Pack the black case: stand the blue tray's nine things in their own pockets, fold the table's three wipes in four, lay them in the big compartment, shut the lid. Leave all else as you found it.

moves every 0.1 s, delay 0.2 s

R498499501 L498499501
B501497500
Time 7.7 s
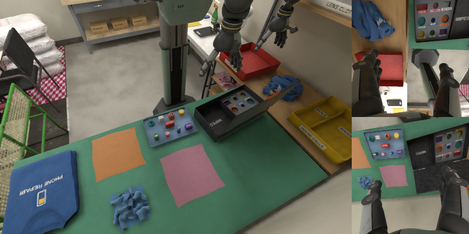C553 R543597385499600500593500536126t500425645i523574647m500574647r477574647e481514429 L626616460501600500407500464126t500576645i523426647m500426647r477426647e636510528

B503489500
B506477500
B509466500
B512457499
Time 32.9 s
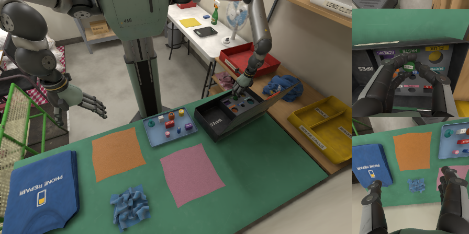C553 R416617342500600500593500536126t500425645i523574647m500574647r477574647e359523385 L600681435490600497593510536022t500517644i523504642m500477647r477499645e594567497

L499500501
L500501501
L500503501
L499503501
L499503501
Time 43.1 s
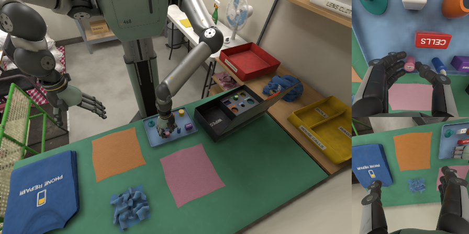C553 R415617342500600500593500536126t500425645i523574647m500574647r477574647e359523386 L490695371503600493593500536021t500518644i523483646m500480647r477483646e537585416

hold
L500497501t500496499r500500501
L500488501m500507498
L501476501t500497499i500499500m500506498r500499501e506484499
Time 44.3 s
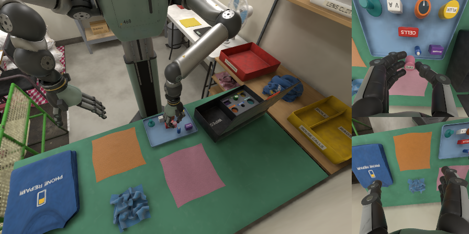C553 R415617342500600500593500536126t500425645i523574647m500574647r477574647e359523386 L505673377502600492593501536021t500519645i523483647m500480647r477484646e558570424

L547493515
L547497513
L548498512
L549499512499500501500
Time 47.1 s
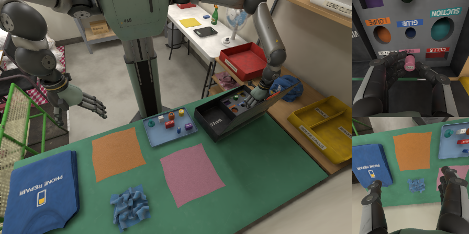C553 R416617342500600500593500536126t500425645i523574647m500574647r477574647e359522386 L615681407497599489593507536021t500519645i523483647m500480647r477483646e591569473

Lt500495499m500506499
L499500501500500499500
L499501500t500496499m500506498
L498502499501500498500t500497499m500505498
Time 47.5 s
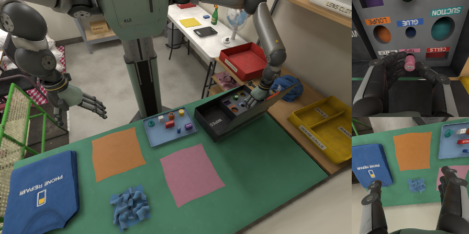C553 R416617342500600500593500536126t500425645i523574647m500574647r477574647e359522386 L615681406497599489593507536021t500519645i523484646m500480647r477483646e591569473

L498503499501500497500t500498499
L498503499i500499500r500499500
L499502499500500498500
L499501499
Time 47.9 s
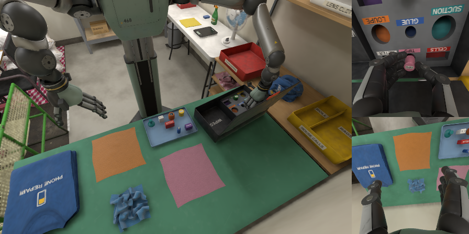C553 R416617342500600500593500536126t500425645i523574647m500574647r477574647e359522386 L615682406500600490593503536021t500519645i523484646m500480647r477484646e591570471

L499500500500500499500t500496499m500506498r500501500
Lt500495499i500501500
hold
hold
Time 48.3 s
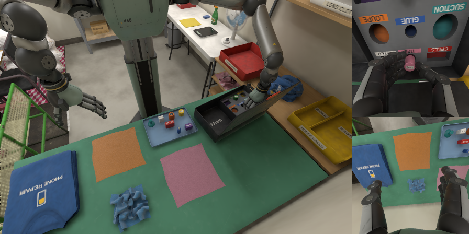C553 R416617342500600500593500536126t500425645i523574647m500574647r477574647e359522386 L615683405502600490593502536021t500519645i523483646m500481647r477483646e591570471

hold
Lt500497499m500505499
L498499500i500499500r500499500
Lt500498499
Li500499501m500505499
hold
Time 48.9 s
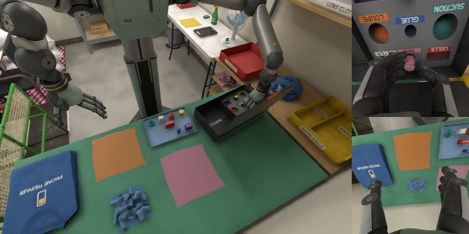C553 R416617342500600500593500536126t500425645i523574647m500574647r477574647e359522386 L615683405502600490593502536021t500519645i523484646m500480647r477484646e591570471

hold
L499499502
L499500502
L500502502500501500500
L500503502
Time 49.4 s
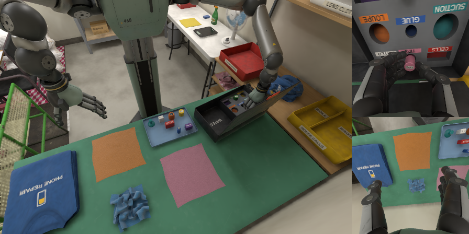C553 R416617342500600500593500536126t500425645i523574647m500574647r477574647e359522386 L615683405502600490593502536021t500519645i523483647m500480647r477483646e591570471

L499503501
L499502501
L499502501
L499503501
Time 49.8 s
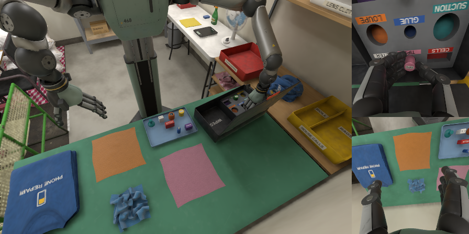C553 R416617342500600500593500536126t500425645i523574647m500574647r477574647e359522386 L615685405502600490594502535021t500519645i523483647m500480647r477483646e591571470

L499503501
L499502501
L499501501
hold
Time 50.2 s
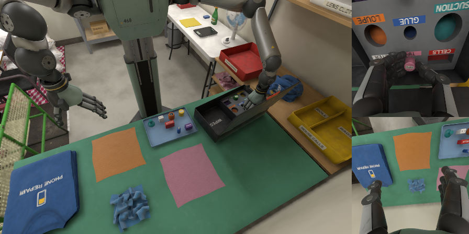C553 R416617342500600500593500536126t500425645i523574647m500574647r477574647e359522386 L615687406502600491593502535021t500519645i523483647m500480647r477483646e590572470

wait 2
Lt500499500m500502499
Lt500501500m500501500
Li500499500m500499500r500499500
Lt500501500m500499500
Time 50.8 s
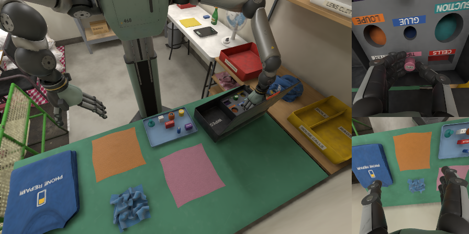C553 R416617342500600500593500536126t500425645i523574647m500574647r477574647e359522386 L615687406502600491593502535022t500519645i523483647m500480647r477483646e590572470

Lt500501500i500498500m500499500r500498500
Lt500502500i500498500m500498500r500498500
Lt500505500i500494500m500495500r500495500
Li500495500m500497500
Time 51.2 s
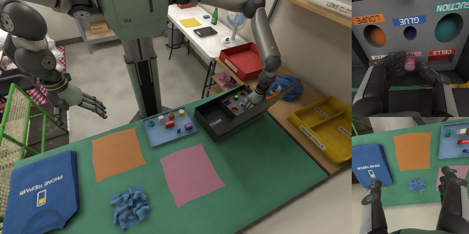C553 R416617342500600500593500536126t500425645i523574647m500574647r477574647e359522386 L615687406502600491593502535024t500521645i523482647m500479647r477482646e590572470

Lm500499499
hold
Lr500499501
hold
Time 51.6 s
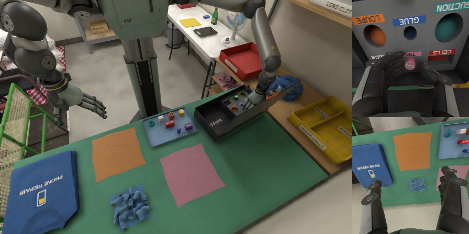C553 R416617342500600500593500536126t500425645i523574647m500574647r477574647e359522386 L615687406502600491593502535031t500525645i523477647m500477647r477477646e590572470

hold
L499488502t500501500i500498500m500498500r500498500
L498476503
L495465504i500499500e505480510
L490463505
L480470505500506499500
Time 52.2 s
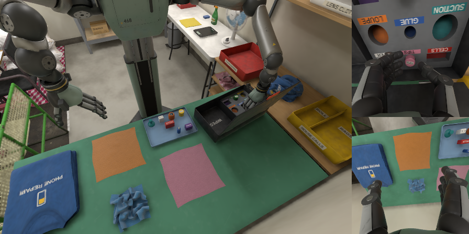C553 R416617342500600500593500536126t500425645i523574647m500574647r477574647e359522386 L615682406502600490593502535033t500526645i523475647m500475647r477476647e591570472

L469481503500512497500
L460492502500515496500
L454498501500517496500
L452500501500517496500
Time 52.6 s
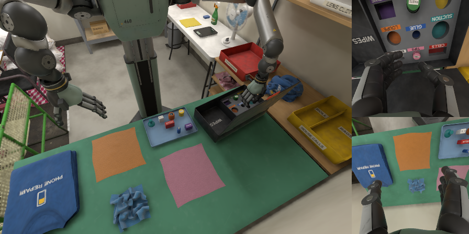C553 R416617342500600500593500536126t500425645i523574647m500574647r477574647e359523386 L607670407504599490596499527034t500526645i523475647m500475647r477475647e593563479

L452500501500517497500
L452499502499517497500e497497488
L451499502499517496500e496496484
L452500502499517496500e495499481
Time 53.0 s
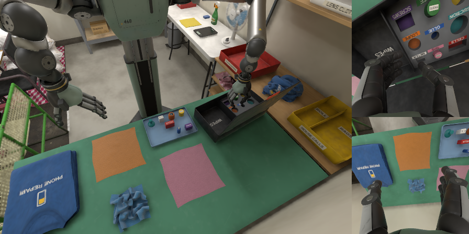C553 R416617342500600500593500536126t500425645i523574647m500574647r477574647e359523386 L586670407507599488600493502034t500526645i523475647m500475647r477475647e593562479

L451501502500517497500e493500476
L453500501500517497500
L453499501499517496500
L453499502499517496500
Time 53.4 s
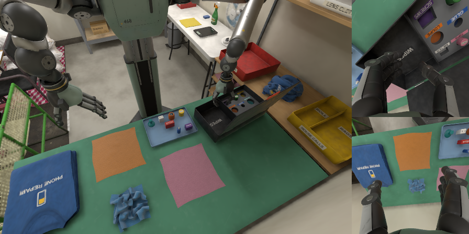C553 R416617342500600500593500536126t500425645i523574647m500574647r477574647e359523386 L565670406509598485596487476034t500526645i523475647m500475647r477475647e591561471

L452500502500517496500
L453500502500517496500e479500461
L452500501499517496500e475500460
L453499501499517496500e473502459
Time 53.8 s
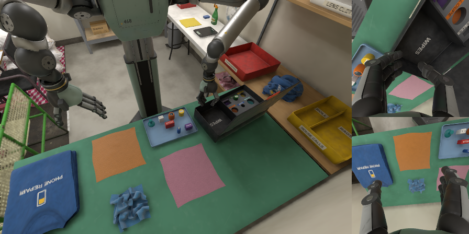C553 R416617342500600500593500536126t500425645i523574647m500574647r477574647e359523386 L542670406512598482584480449034t500526645i523475647m500475647r477475647e584562453

L452499502500517497500e469501459
L453500502500517497500
L453501502499517496500
L453500502499517496500
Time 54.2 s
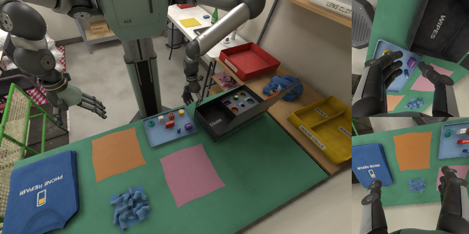C553 R416617342500600500593500536126t500425645i523574647m500574647r477574647e359523386 L523670405512597478569476432034t500526645i523475647m500475647r477475647e574562439

L453500501499516496500
L455504499500514497500
L457509497500512498500e456509478
L459515494499507499500
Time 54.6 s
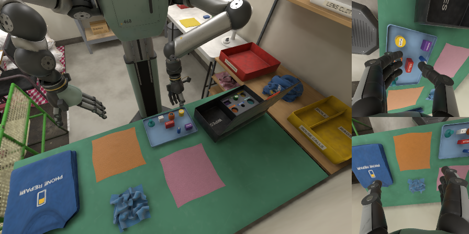C553 R415617342500600500593500536126t500425645i523574647m500574647r477574647e359523386 L500671404512596474545471415034t500526645i523475647m500475647r477475647e552566420

L462521491
L468523491500500500500
L476522493
L487520497
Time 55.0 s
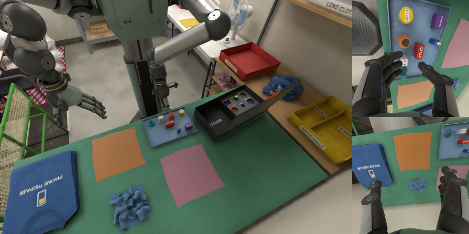C553 R415617342500600500593500536126t500425645i523574647m500574647r477574647e359523386 L484677401512596473537471412034t500526645i523475647m500475647r477475647e537571413

L497516500
L501509501
hold
hold
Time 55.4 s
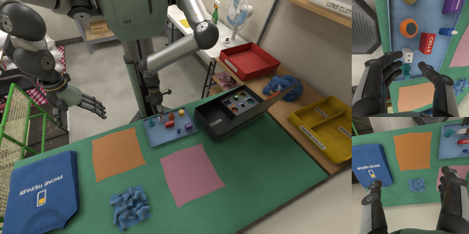C553 R415617342500600500593500536126t500425645i523574647m500574647r477574647e359523386 L477687398512596473537471412034t500526645i523475647m500475647r477475647e530578412

hold
hold
hold
L502499502
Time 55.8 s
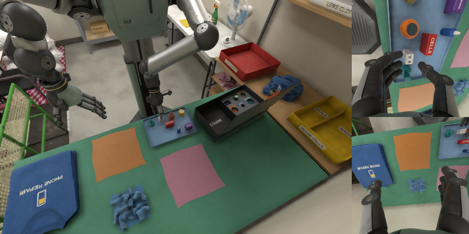C553 R415617342500600500593500536126t500425645i523574647m500574647r477574647e359523386 L477687398512596473537471412034t500526645i523475647m500475647r477475647e530579412

hold
hold
hold
hold
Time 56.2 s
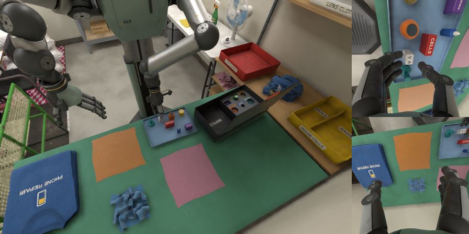C553 R415617342500600500593500536126t500425645i523574647m500574647r477574647e359523386 L478687398512596473537471412034t500526645i523475647m500475647r477475647e531579412

L501502501500501500500
L502504501
L502504501
L502504501500501500500
L503505501
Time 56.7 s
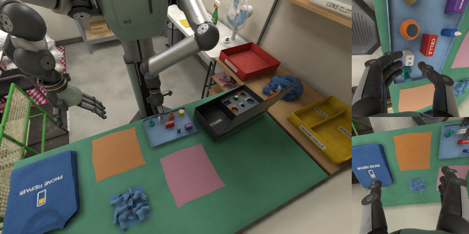C553 R415617342500600500593500536126t500425645i523574647m500574647r477574647e359523386 L478689398511596473537471412034t500526645i523475647m500475647r477475647e531580412

L502505501499501500500
L501505501
L501505501500501501500
L501505501
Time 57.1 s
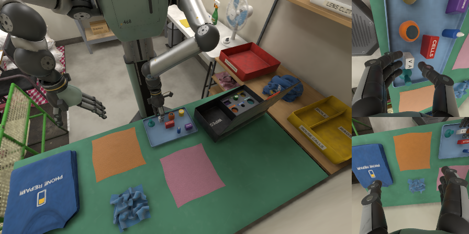C553 R415617342500600500593500536126t500425645i523574647m500574647r477574647e359523386 L479691398511596473535470411034t500526645i523475647m500475647r477475647e531581413

L501505501500500500500
L500504501
L500504501
L500504502
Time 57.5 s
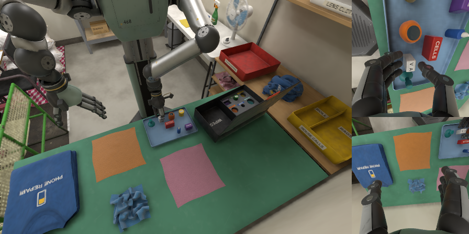C553 R415617342500600500593500536126t500425645i523574647m500574647r477574647e359523386 L479693398511596473535471411034t500526645i523475647m500475647r477475647e532583413

hold
L501500501
hold
hold
Lt500498500i500501500m500501500r500501500
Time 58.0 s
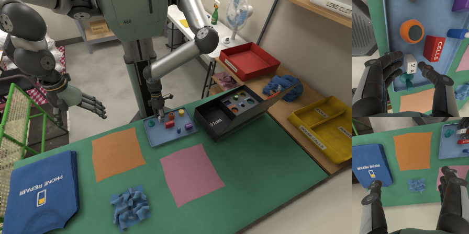C553 R415617342500600500593500536126t500425645i523574647m500574647r477574647e359523386 L479695398511596473535471411034t500526645i523475647m500475647r477475647e531584413

Lt500494500i500505500m500504500r500504500
Lm500508500r500505500
Lt500494500i500505500m500505500r500505500
Lt500494500i500505500m500505500r500505500
Li500505500m500505500r500505500
Lt500497499i500501500m500502500r500501500
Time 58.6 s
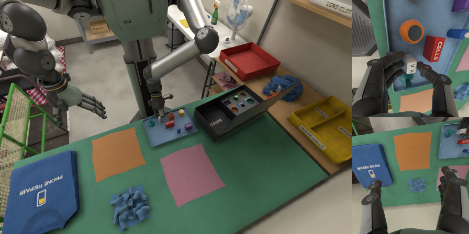C553 R415617342500600500593500536126t500425645i523574647m500574647r477574647e359523386 L479695398511596473535471411023t500521645i523479647m500480647r477479647e532584413

Lt500491496i500503498m500505498r500503498
Lt500485494i500505498m500508497r500505498
Lt500488495i500504498m500508497r500504498
Li500504499m500511497r500505499
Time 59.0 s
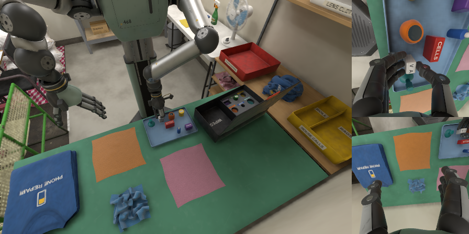C553 R415617342500600500593500536126t500425645i523574647m500574647r477574647e359523386 L479695398511596473535471411020t500518645i523483646m500480647r477482646e532584413

Lt500493497i500502500m500512496
Lt500496499i500499501m500510497r500503500
hold
L501491501t500497499r500502499
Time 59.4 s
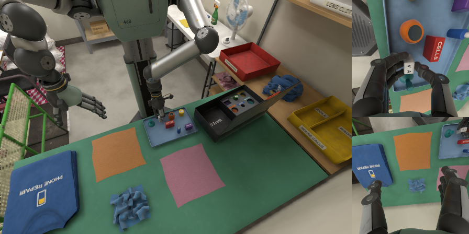C553 R415617342500600500593500536126t500425645i523574647m500574647r477574647e359523386 L479695398511596473535471411018t500515644i523488645m500479647r477484646e532584413

L501480501r500501499e502484497
L502468502i500499500
L505459503t500496499m500508497
L517463507r500501500
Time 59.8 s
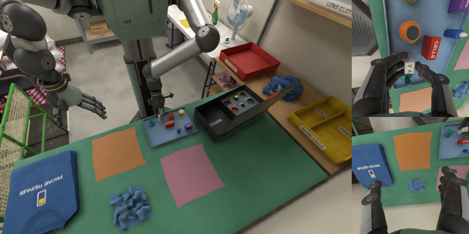C553 R415617342500600500593500536126t500425645i523574647m500574647r477574647e359523386 L479691398511596473535471411019t500516644i523486646m500480647r477484646e532581413

L531473511500499500500t500494498m500509497
L541481515500498500500t500493498i500501500r500502500
L545485516500498500500t500495499i500501500r500501500
L547488515500498499500i500499500e543485521
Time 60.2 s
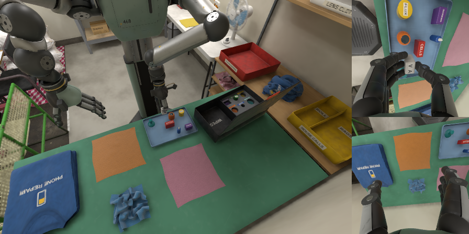C553 R415617342500600501593500536126t500425645i523574647m500574647r477574647e359523386 L488675402511596473536471411019t500517645i523486646m500480647r477484646e545568416

L547490512500498499500i500499500e543485526
L548493506500498500500t500496499m500508498e547487534
L550497501500498500500r500500499
L550499497r500499500
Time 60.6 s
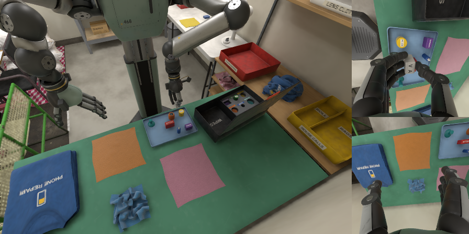C553 R415617342500600500593500536126t500425645i523574647m500574647r477574647e359523386 L509670408512595473538470412019t500517645i523485646m500480647r477484646e565562429

L551499495500499500500
L551500495500498500500e538506550
L550499495e532506548
L550499495500499499500t500497498r500501500e523502543
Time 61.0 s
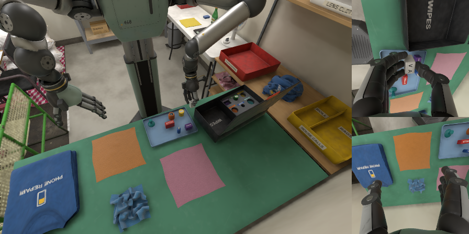C553 R416617342500600500593500536126t500425645i523574647m500574647r477574647e359523386 L531670406512595473540470413019t500517645i523485646m500480647r477484646e582561450

L549499495500498499500e517500537
L549500495e516506537
L550500495500499500500t500496499e513508536
L550499495499499500500t500494499m500508497
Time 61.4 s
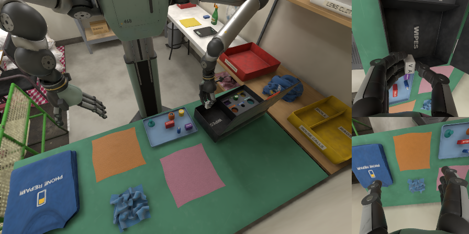C553 R416617342500600500593500536126t500425645i523574647m500574647r477574647e359523386 L551670405514595474542470414019t500517645i523485646m500480647r477484646e589562465

L550498494499498500500t500494498i500501500r500501500
L550499494
L549499494500499499500t500494498m500509497
L549500495500498499500t500495499
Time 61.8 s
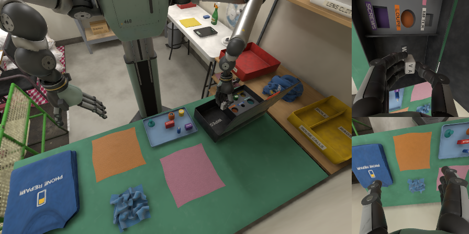C553 R416617342500600500593500536126t500425645i523574647m500574647r477574647e359523386 L576670403514595474544470415019t500517645i523485646m500480647r477484646e593564481

L546501494e500499501
L536510495t500496499e499501494
L521520494499499499500i500499500
L509524496
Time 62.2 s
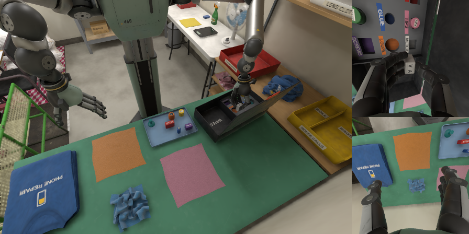C553 R416617342500600500593500536126t500425645i523574647m500574647r477574647e359523386 L595670401515595474545470416019t500517645i523486646m500480647r477484646e594564483

L503519497t500495498
L500511499i500501500
Lt500496499i500500501m500508497
hold
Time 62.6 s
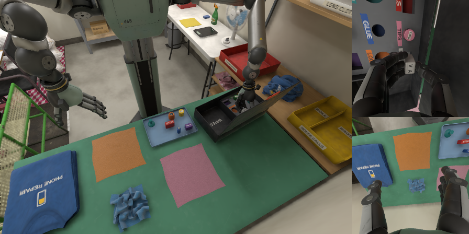C553 R416617342500600500593500536126t500425645i523574647m500574647r477574647e359523386 L602680399516595474546470417019t500517645i523485646m500480647r477484646e593568478

L499499501
Lm500508498r500499500
L499500500500501500500t500496499i500500499m500507498
L499500500
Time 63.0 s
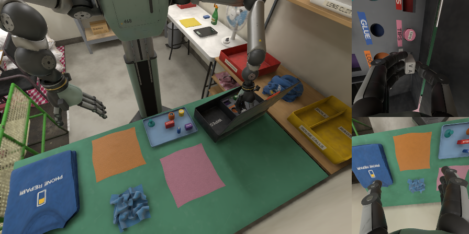C553 R416617342500600500593500536126t500425645i523574647m500574647r477574647e359523386 L601681399516595474546469417019t500517645i523485646m500481647r477484646e593568478

L499501500499501499500
L499502500498501499500
L499503500498501499500r500501500
L499503499498502499500
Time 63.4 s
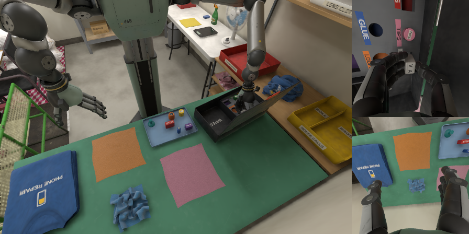C553 R416617342500600500593500536126t500425645i523574647m500574647r477574647e359523386 L601681398516595473545469416019t500517645i523485646m500480647r477483646e593568478

L499502499498502499500
L499501500
L499500501499500499500
hold
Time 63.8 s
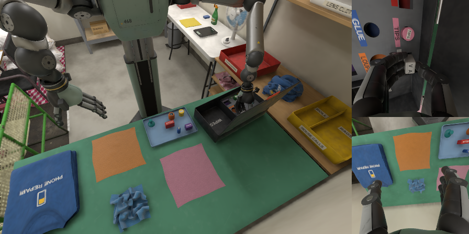C553 R416617342500600500593500536126t500425645i523574647m500574647r477574647e359523386 L601683397517594470542466416019t500517645i523485646m500481647r477484646e593569479

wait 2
L499499500
hold
L498499500
L498499500
